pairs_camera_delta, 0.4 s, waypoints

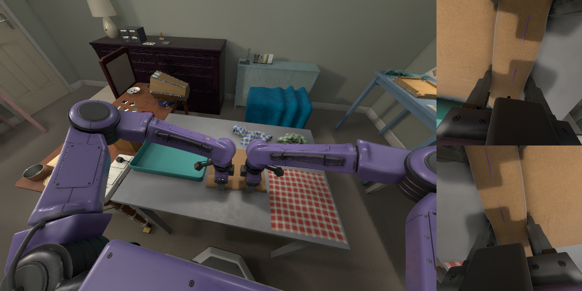R 131 162 623, 0 66 75, 9 -75 66, 57. L 14 155 630, 0 66 75, -8 75 -66, 58. Base. Camera 590, 0 -66 -75

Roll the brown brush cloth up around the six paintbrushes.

R: position x=+0 y=+5 z=-3 rotation rx=+0.0 ry=+0.3 rz=+0.4 grip=-4 | L: position x=+0 y=+3 z=-3 rotation rx=+0.0 ry=+0.3 rz=+0.4 grip=-6
